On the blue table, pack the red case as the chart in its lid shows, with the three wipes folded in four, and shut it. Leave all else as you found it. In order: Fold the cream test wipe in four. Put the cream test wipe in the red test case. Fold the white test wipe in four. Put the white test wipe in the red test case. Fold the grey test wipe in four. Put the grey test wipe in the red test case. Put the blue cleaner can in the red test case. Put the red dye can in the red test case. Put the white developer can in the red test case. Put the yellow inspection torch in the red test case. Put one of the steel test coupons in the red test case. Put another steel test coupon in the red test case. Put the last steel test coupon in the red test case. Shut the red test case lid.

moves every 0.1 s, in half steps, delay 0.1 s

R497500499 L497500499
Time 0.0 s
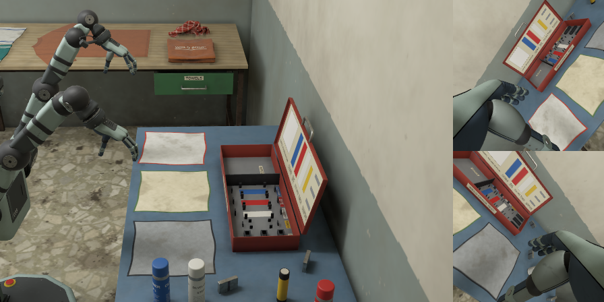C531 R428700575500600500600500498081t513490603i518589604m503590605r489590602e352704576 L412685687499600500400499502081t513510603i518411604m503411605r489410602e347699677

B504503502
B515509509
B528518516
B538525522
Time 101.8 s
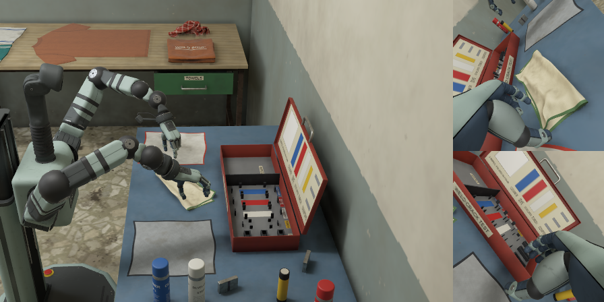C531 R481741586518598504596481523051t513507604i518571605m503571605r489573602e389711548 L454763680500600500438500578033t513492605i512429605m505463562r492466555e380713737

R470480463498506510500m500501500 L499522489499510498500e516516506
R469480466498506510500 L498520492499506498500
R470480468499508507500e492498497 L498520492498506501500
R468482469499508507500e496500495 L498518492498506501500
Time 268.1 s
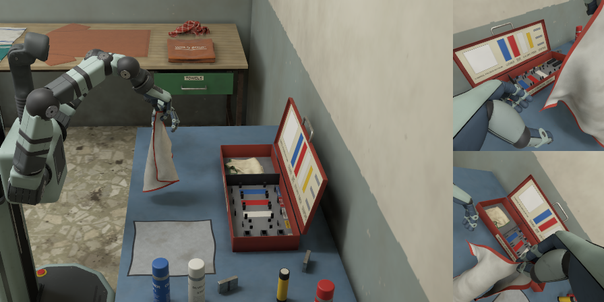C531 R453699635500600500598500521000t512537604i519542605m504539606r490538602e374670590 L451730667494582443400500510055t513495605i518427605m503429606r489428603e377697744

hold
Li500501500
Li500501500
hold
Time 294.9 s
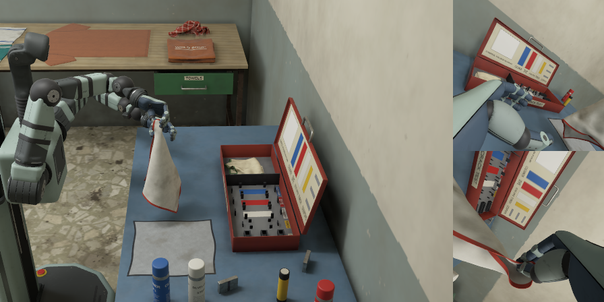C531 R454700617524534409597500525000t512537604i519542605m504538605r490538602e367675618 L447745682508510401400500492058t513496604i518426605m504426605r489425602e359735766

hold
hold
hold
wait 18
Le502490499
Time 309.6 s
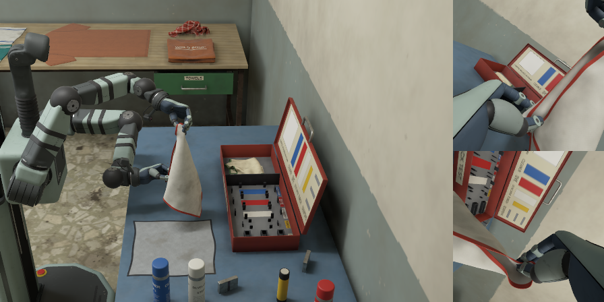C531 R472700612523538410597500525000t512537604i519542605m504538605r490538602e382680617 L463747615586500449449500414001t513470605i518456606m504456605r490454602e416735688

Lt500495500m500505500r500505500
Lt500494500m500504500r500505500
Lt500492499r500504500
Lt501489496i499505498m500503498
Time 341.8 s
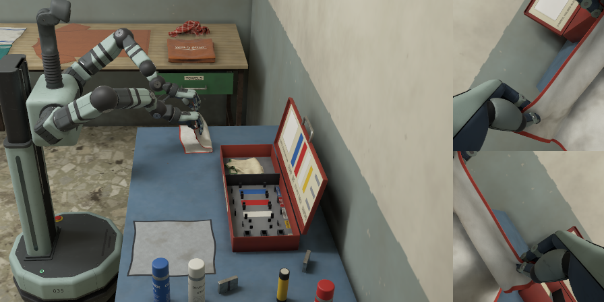C531 R479761722546589505585454527000t512536604i519541605m504538606r490538602e401699661 L474762769546588505412546508000t510465604i518459605m502461606r489462602e391700817

R493506499500498496500 L488506499501500497500
R491506500 L489506501500500496500
R491506500501500497500 L489508501500500496500
R491506500500500496500 L489508501
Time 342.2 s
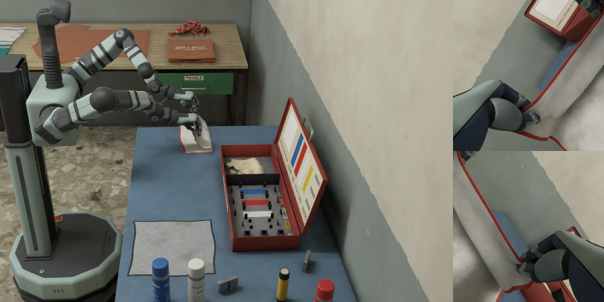C531 R478762722548587505584452527000t512536604i519541605m504538606r490538602e401699660 L472763768549587506413548508000t510465604i518459605m502461606r489462602e391700817

R491506500 L491508500501498497500
R492508497501498497500 L491506500
R492508497 L491506500
R490506498 L490506498501500497500
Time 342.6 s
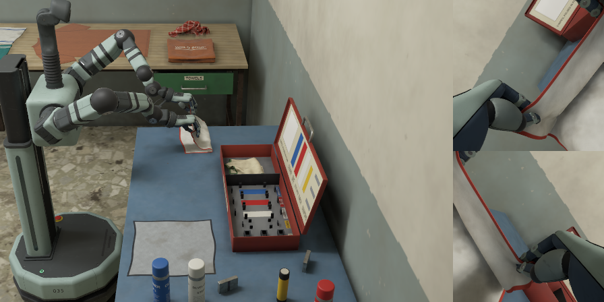C531 R477764722550586506582450527000t512536604i519541605m504538606r490538602e401700659 L471765768550586506414550507000t510465604i518459605m502461606r489462602e392701817

R491506500501500497500 L489508501
R493508499 L489508501
R493508499499500498500 L491508500499498498500
R493506499499500498500 L491508500
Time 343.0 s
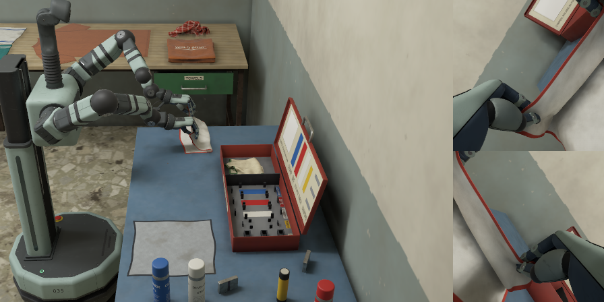C531 R475766722551586507582449527000t512536604i519541605m504538606r490538602e401701658 L469767768551586507414551507000t510465604i518459605m502461606r489462602e392701816

R493506499 L491508500501500497500
R493508499501500497500 L489506501
R490508498 L489508501
R490508498499498498500 L491508500
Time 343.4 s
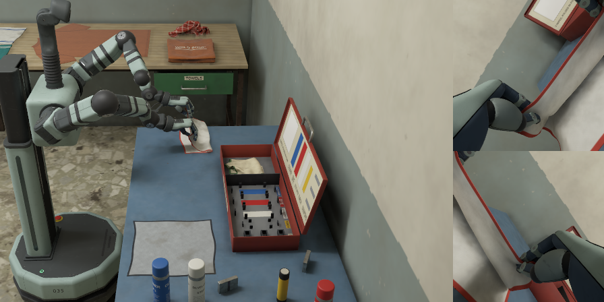C531 R474768722552585507581448527000t512536604i519541605m504538606r490538602e402702658 L468769768553585507415552507000t510465604i518459605m502461606r489462602e393702816

R493506499 L491508500501498497500
R493506499501500497500 L491508500
R493508499501500497500 L491506500
R493508499 L491506500499500498500
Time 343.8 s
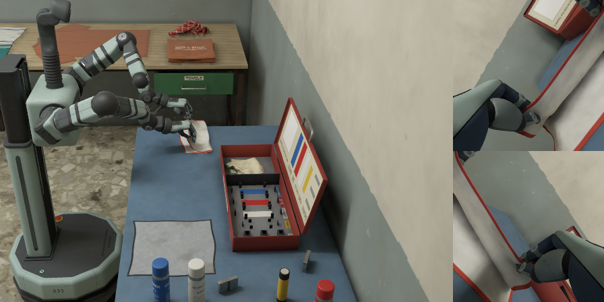C531 R473770722553584507580447528000t512536604i519541605m504538606r490538602e402703658 L466771768553584508415553506000t510465604i518459605m502461606r489462602e394703814

R493508499499498498500 L489508501
R493508499 L489510501501500497500
R493508499501500497500 L491508500
R493508499e505514496 L491508500501498497500
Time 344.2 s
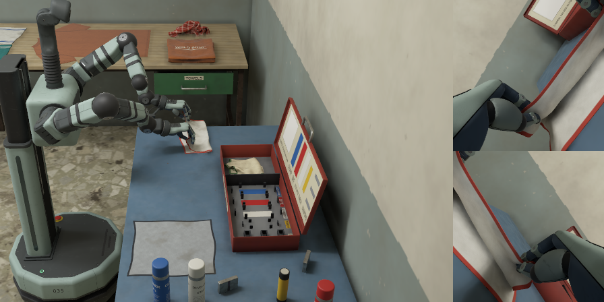C531 R472772721554584507579446528000t512536604i519541605m504538606r490538602e403704657 L464773768555583508416554506000t510465604i518459605m502461606r489462602e395703814

R493508499499498498500 L491508500
R495508498499498498500 L491508500
R495508498 L491508500
R493508499499500498500 L491508500501500497500
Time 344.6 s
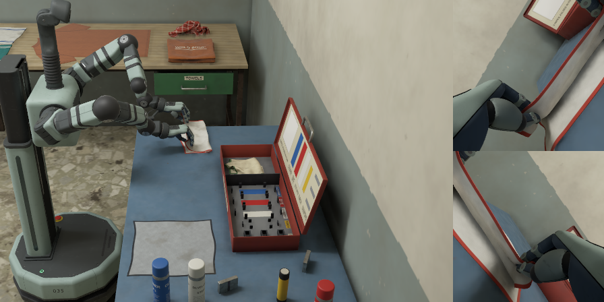C531 R471774721555583508578445529000t512536604i519541605m504538606r490538602e403706656 L463775767555583508417555506000t510465604i518459605m502461606r489462602e396705812

R493508499501500497500 L491508500
R496506500 L492508502
R497502499499500498500
hold
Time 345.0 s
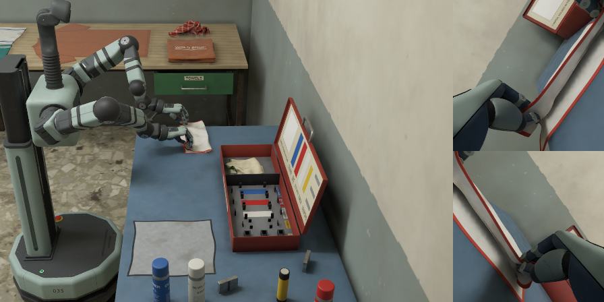C531 R470776721556582509578444528000t512536604i519541605m504538606r490538602e404707656 L462777767556582509417556506000t510465604i518459605m502461606r489462602e397706811

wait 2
Rt503519491i497486493m500495496r500502500 L498498501t505478490i498513494m502505496r500498500
Rt501505497i499498498m499506499r499510501 Lt503492496i499499500m501496499r499491501
Rt501489500i500512500m499518501r498520502 Lt502509499i500488500m500485500r499482501
R498498501t500483501i499513500m500519500r499518500 Lt502516500i500484500m500484500r499482500
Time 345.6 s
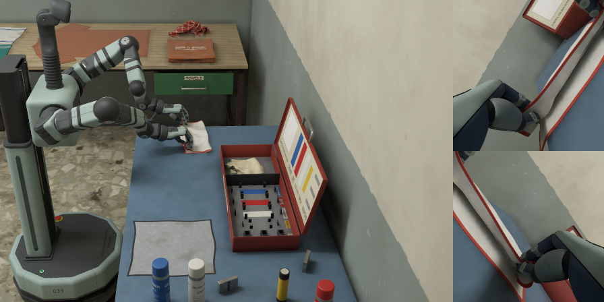C531 R470776721557582508578444529000t512537604i519542605m503540605r489541602e404707656 L462777767556582509417556506000t511464604i518458606m503460605r489459602e397706811

Rt501481501i499517499m501516499r501512500 Lt501519501i499483500m501486500r501487500
Rt500489501i499511500m500507499r501505499 Lt500511501i500490500m501491500r501494499
Rt500496500i499505500m500502500 Li500497499
Li500501499m500498500
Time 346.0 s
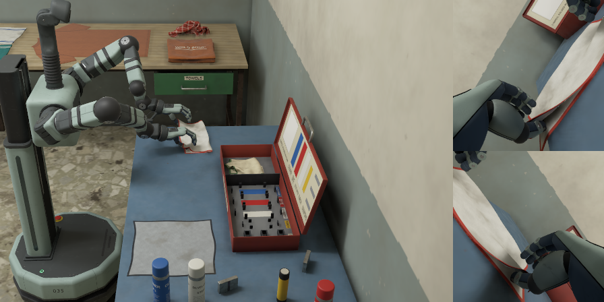C531 R470776721557582508578444529027t513519604i518558605m504559605r489558603e404707656 L462777768556582509417556506026t513480604i518440606m503443605r489442603e397706811

Rt500501500 Lt500499500i500501500
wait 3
R496498500 L496498500
R491498500 L491498500
R489496501 L487498500
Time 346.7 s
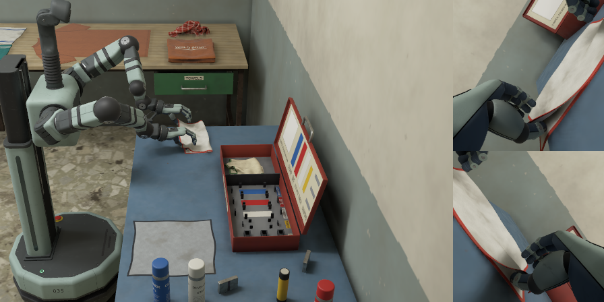C531 R469776721557582508577444529027t513520604i517559605m503559605r489559602e404707656 L462777768556582509417556506027t513480604i518441605m503441605r489441602e397706811

R487496500 L486496498
R484496499 L484496499
R482496499 L479498498
R480496500 L477498498
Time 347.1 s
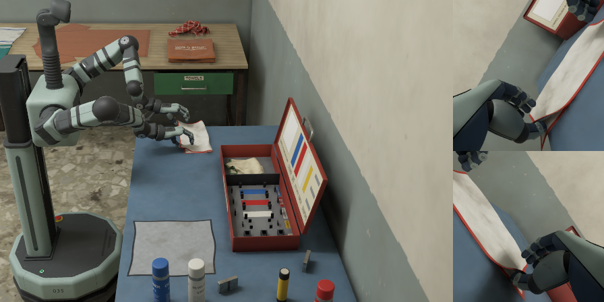C531 R467775721557582508577444529027t513520604i517559605m503559605r489559602e403706656 L459776767556582509417556506027t513480604i518441605m503441605r489441602e397705810

R478496499 L477496498
R475494498 L474496497e502490475
R471492500 L472494497e498482468
R471488498 L472488497e492476464
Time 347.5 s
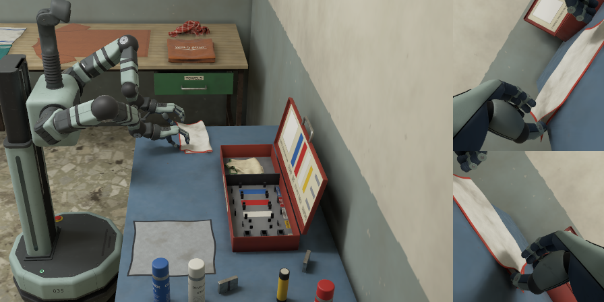C531 R462775721557582508577444529027t513520604i517559605m503559605r489559602e402705655 L454776767556582508417556506027t513480604i518441605m503441605r489441602e397704807

R471484498 L471484498e485468463
R473478499 L471476498e476460463
R474470501 L472470497e470456468
R476466500 L478470499e468458473
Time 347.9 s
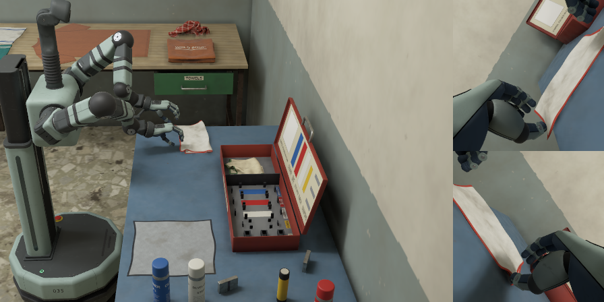C531 R456771720557582508577443529027t513520604i517559605m503559605r489559602e400702656 L448772766557582509418556506027t513480604i518441605m503441605r489441602e394696799

R482468499 L480470500e465460481
R487476501 L487476500e470470487
R494488501 L493488499e487488495
R498496501 Le498500501
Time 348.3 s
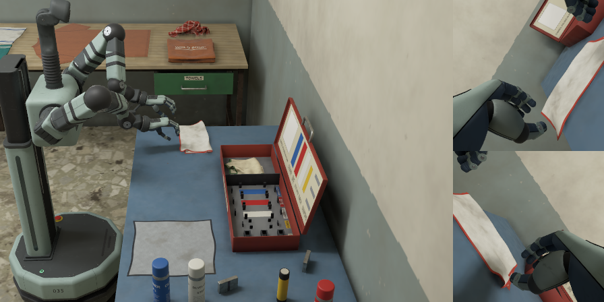C531 R453765720557582508577443529027t513520604i517559605m503559605r489559602e397696657 L445766766557582509418556506027t513480604i518441605m503441605r489441602e386687794

hold
L498498501
hold
hold
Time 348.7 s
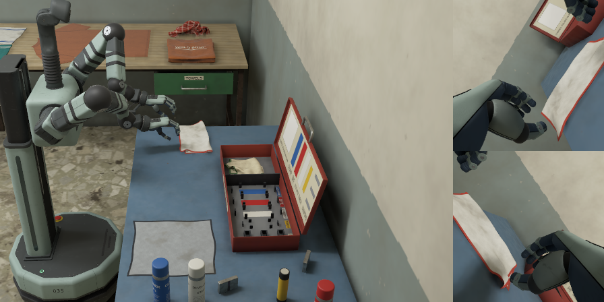C531 R453765720557582508577444529027t513520604i517559605m503559605r489559602e397696657 L445766766556582509417556506027t513480604i518441605m503441605r489441602e386687794

hold
hold
R497498503
hold
hold
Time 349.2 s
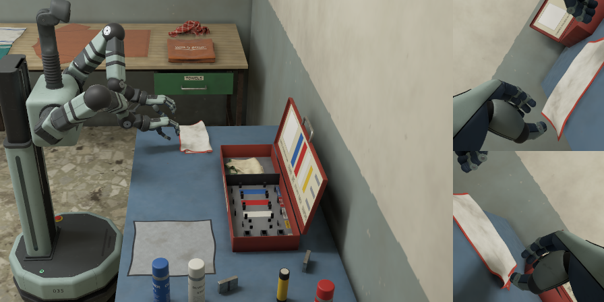C531 R453765720557582508577444529027t513520604i517559605m503559605r489559602e397696657 L445766766556582509417556506027t513480604i518441605m503441605r489441602e386686794

hold
Le508508507
Le516518519
Le520524528
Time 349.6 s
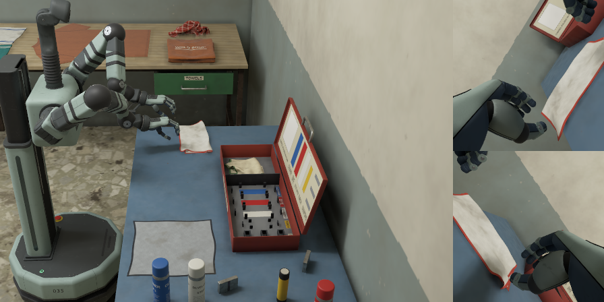C531 R453765720557582508577444529027t513520604i517559605m503559605r489559602e397696657 L445766766556582509417556506027t513480604i518441605m503441605r489441602e386687794

R497496497501500502500 L499500507497504499500t500503500i500497500m500497500r500496500e517528547
R493488490500500504500 L499500516497510497500t500507500i500493500m500493500r500493500e510530579
R491482485499500507500 L498500525496514495500t500510500i500490500m500490500r500490500e498536609
R491480485502502508500 L497500526495518494500t500512500i500489500m500489500r500489500
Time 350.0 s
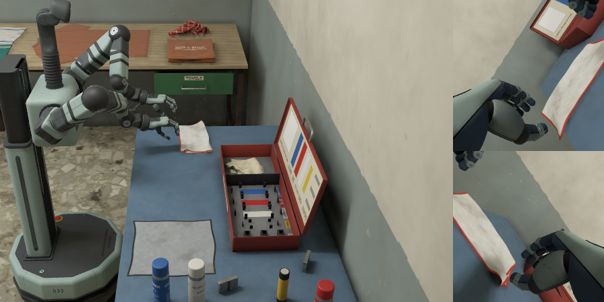C531 R452764718555583508579445529027t513520604i517559605m503559605r489559602e395696655 L445766768557582505418557509035t513484605i518437606m503437605r489436602e389692805

R491480485502502508500 L498502525496518495500t500512500i500489500m500489500r500488500
R491482485501502506500 L499500522496516495500i500492500m500492500
R492482484501502506500 L498498519496514495500
R492484484501502506500 L498496519495514494500
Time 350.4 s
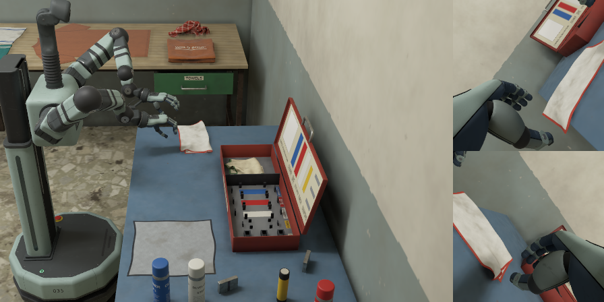C531 R450760715550586508582450527027t513520604i517559605m503559605r489559602e390694649 L446767773560580495422560516059t512496605i518425606m503425605r489424602e382706836

R492480477500502509500 L501496522495518494500
R490476474501502511500 L504496529494524492500
R488472470501504513500 L505496531492528488500
R488472468501504513500 L505498531490528489500
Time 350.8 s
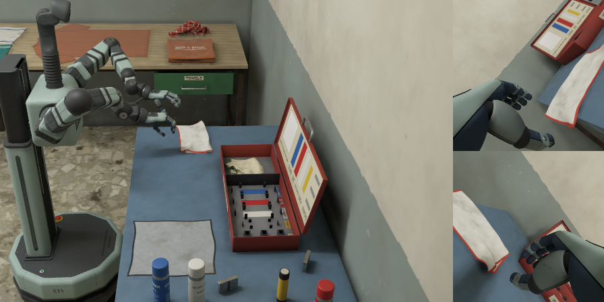C531 R449755710544590508586456525027t513520604i517559605m503559605r489559602e384693643 L446767779562576483428565525061t512498605i518424606m503424605r489423602e368724854

R489472466501504513500 L508500527491528491500
R489472463500504513500 L510502522493530490500
R489472463500504515500 L509504515493530490500
R490472465502504514500 L510504511491530491500
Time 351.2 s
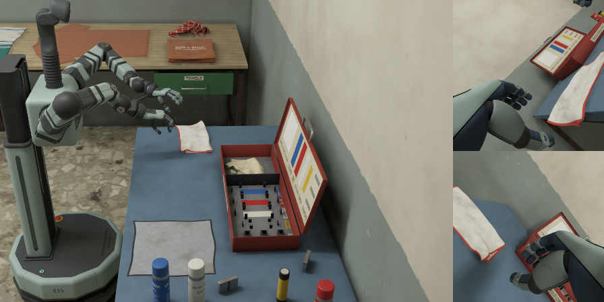C531 R446749702534594507591465522027t513520604i517559605m503559605r489559602e377694637 L449767784562570465440572535061t512498605i518424606m503424605r489423602e358733860

R488472464501504511500e482518475 L511504506487528491500
R488474464498504510500e491522476 L513506505487528491500
R489474463498506510500e494522478 L514510502487528491500
R489474463497506508500e494518483 L516512501485528491500
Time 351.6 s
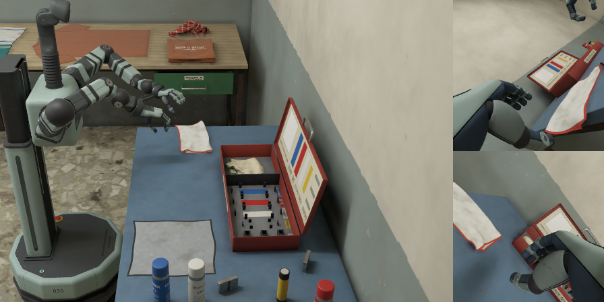C531 R444744694526596506594473519027t513520604i517559605m503559605r489559602e372697631 L451768785557561446453579540061t512498605i518424606m503424605r489423602e359735860

R489476463497506508500 L517514503485528491500
R489474463499506507500 L517514503487526491500
R489476466499504507500 L517516503487526491500
R489478466499504507500 L516518501488526492500
